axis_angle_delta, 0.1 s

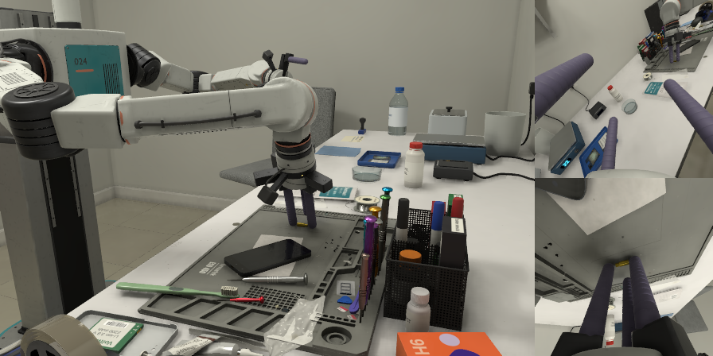R 748 -150 18, 0 35 -94, -87 -47 -17, 29. L 589 286 242, 75 -66 -7, -65 -70 -30, 116. Camera 1002 -919 327, -38 88 -27, 92 39 -2

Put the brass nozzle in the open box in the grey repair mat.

right position: 1.0 0.0 -0.5; rotation: -0.91 0.25 0.34 0.2; gripper: 2.3
left position: 0.1 0.0 -0.1; rotation: 0.87 0.34 0.35 0.1
